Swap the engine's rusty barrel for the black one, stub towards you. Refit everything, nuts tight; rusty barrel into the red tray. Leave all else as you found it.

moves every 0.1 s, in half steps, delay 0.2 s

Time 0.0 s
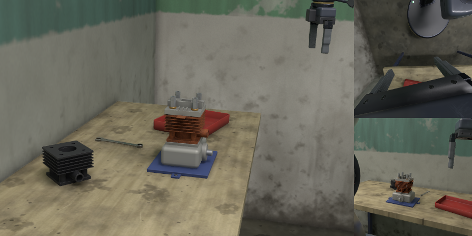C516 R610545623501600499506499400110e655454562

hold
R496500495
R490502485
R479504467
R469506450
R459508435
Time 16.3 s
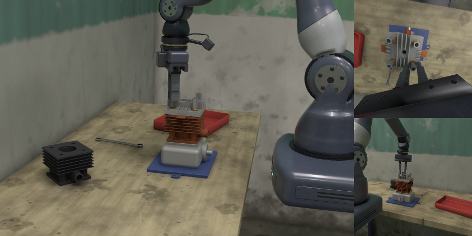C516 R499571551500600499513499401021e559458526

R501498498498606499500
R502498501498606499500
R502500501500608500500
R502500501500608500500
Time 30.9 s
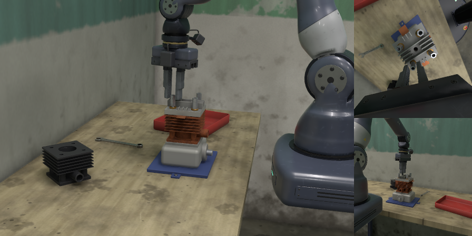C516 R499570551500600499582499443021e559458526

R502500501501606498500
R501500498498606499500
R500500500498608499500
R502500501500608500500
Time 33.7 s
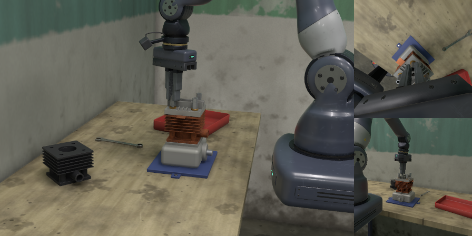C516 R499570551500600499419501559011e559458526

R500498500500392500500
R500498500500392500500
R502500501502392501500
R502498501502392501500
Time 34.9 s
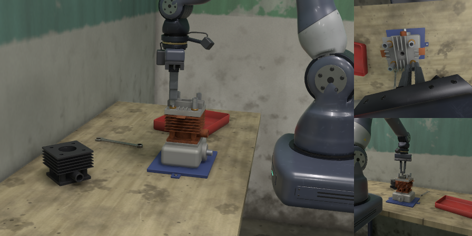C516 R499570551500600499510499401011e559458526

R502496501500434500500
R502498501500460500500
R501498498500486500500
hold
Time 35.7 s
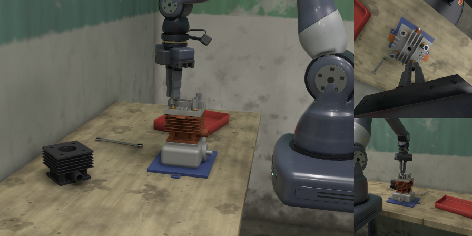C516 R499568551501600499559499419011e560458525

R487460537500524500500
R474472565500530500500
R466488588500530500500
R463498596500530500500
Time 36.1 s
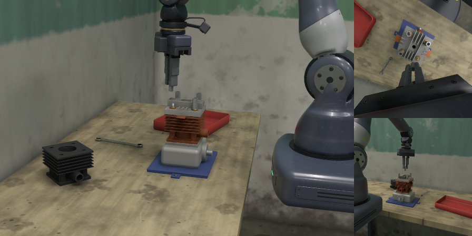C516 R497561557500600499549499413011e561457526

R462502593502532501500
R464508587502534501500
R470518579500536500500
R474532569500538500500
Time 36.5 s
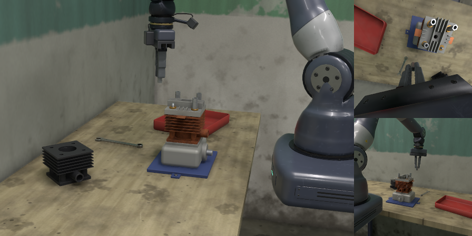C516 R488561577500600499527499404011e552463536

R476544563502538501500
R478556556502536501500
R481568548500536500500
R484580540500536500500
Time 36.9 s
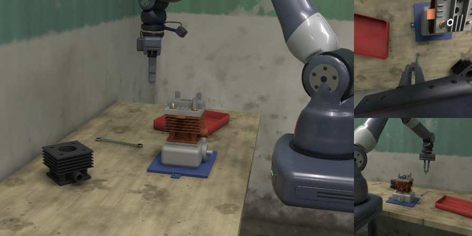C516 R482570593500600499495499400011e541473549

R487590532502536501500
R491598523502534501500
R493598517502532501500
R498592510500526500500
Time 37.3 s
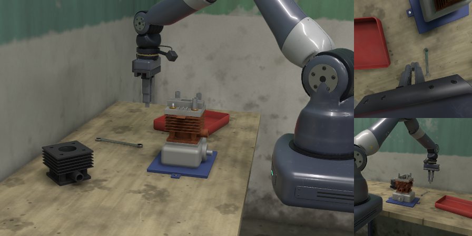C516 R479587600500600499471499404011e535482555

R499578504500522500500
R499558502502516501500
R500542500502510501500
R503530499
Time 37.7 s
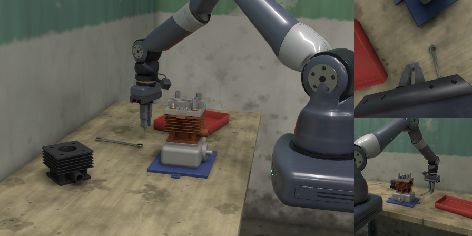C516 R478607602501600499453499412011e528493562

R503522499500502500500
hold
R501510498
hold
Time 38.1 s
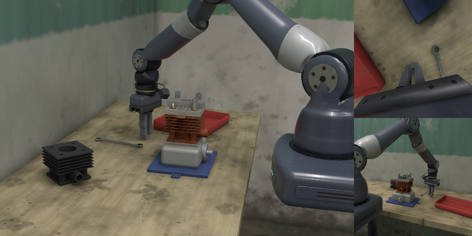C516 R478612603500600500450500413011e526497563

hold
R504510498500500500515
hold
R501504498
R500496500
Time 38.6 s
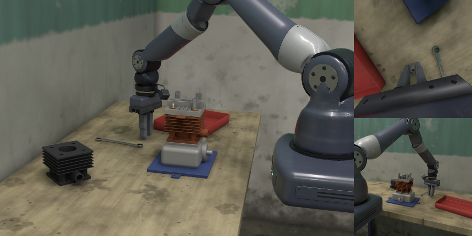C516 R478613602501600499450500413021e526498563

hold
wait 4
R501496498
hold
hold
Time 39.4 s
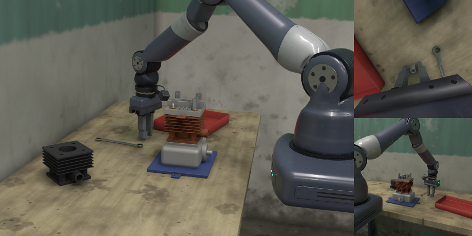C516 R478613603501600500450500413026e526498563

hold
R503480499
R503456499500502500500
R504430498500512500500
R503412495500522500500
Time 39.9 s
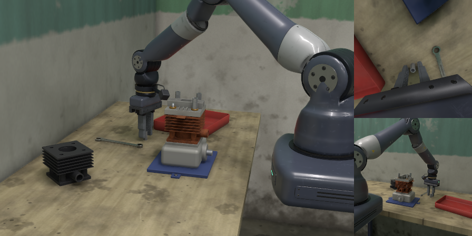C516 R478611602501600500450500413026e527497563

R508398491500530500500
R515396486500536500500
R521402480500536500500
R525410474499536502500
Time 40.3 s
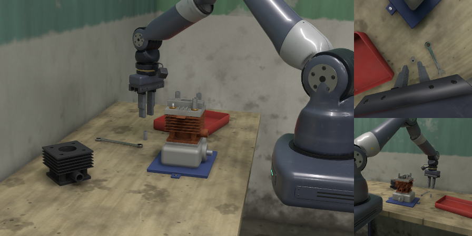C516 R479590601500600500435500424026e534483556

R532422468497538501500
R536434462498538499500
R542446456500538500500
R549458451500538500500
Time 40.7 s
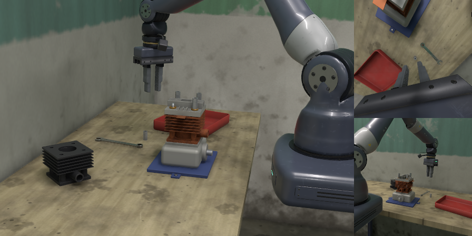C516 R484574596500600499418499442026e541474551

R553470444498538499500
R559480439498536499500
R567490432500534500500
R570496427500534500500
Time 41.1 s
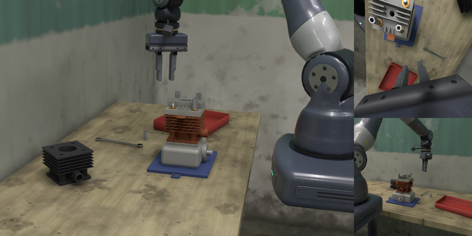C516 R494564586500600499405500468026e552464541

R570500427498532499500
R566504434498528499500
R550512449498526499500
R533522467500524500500
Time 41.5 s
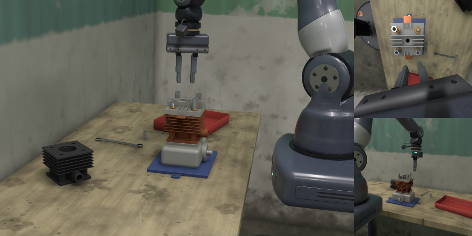C516 R509563570500600500400500494026e565457530

R515524486500514500500
R503520495498510499500
R500512500498532499500
R500506500500558500500
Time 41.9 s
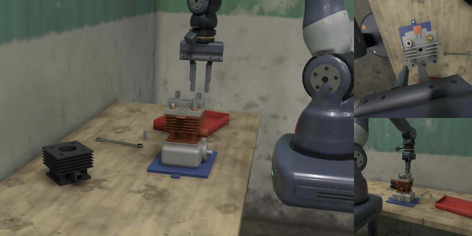C516 R517567562500600500400500510026e570455526

R502504501500570500500
R500504500500572500500
R500502500500574500500
R500502500500574500500
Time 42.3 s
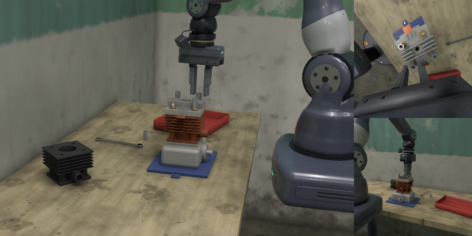C516 R517569562500600499411500545026e569456526

R502504501500574500500
R502504501500572500500
R500502500500572500500
R500502500500574500500
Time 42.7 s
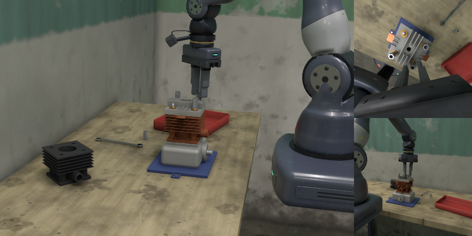C516 R516570562500600500449500586026e568456527

R500502500500574500500
R501504498499568502500
R501502498499542502500
R502500501500516500500
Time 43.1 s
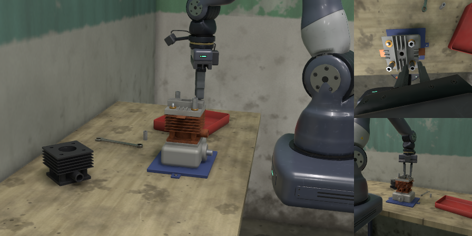C516 R516571562501600500501500600026e568456527

hold
R500500500500500500474
hold
hold
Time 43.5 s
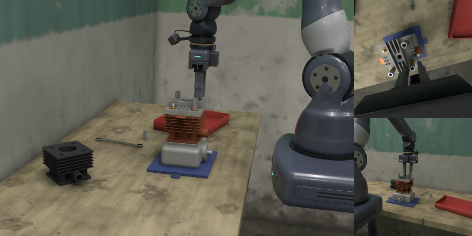C516 R517571562500600500521500598026e568456527

hold
hold
hold
R501498503500498500500
